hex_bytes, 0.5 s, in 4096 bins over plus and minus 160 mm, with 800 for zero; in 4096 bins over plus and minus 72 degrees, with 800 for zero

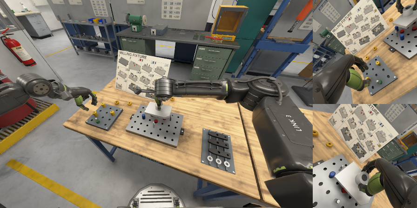R 17 433 408, 0 100 0, 5 0 100, 33, tips 15 23 124, 24 72 125, 6 70 125, -10 42 56, -22 42 51. L -342 409 378, 0 100 -1, -40 -1 -91, 27, tips 15 -26 124, 24 -68 125, 6 -68 125, -10 -41 66, -22 -39 60. Base. Head -1 46. Camera 570, 0 72 69, 100 0 0

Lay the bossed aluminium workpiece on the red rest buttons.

83B7D78748128437F2CEA800800800800800800800800800800800800800800800800800800800800800B64800800800800800800800800800800800800800800800800800800800800
